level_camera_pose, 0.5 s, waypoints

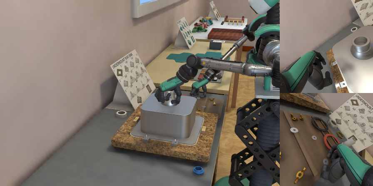R 364 749 1855, -1 100 -1, -98 -1 -20, 13, tips 17 27 106, 17 67 107, 6 44 74, -10 40 66, -21 39 59. L 117 522 1231, 0 100 0, 97 1 -23, 13, tips 17 -27 106, 17 -67 107, 7 -43 74, -9 -40 66, -21 -39 60. Base. Camera 1513, 0 36 93, 100 0 0
R591687714499600499402499480013t500500500i500500500m500500500r500500500l500500500 L529630558500600500597501477013t500500500i500500500m500500500r500500500l500500500 B500500500

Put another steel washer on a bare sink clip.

R591687713500600500402500479007t500505500i500496500l500501499 L529631558t500500501
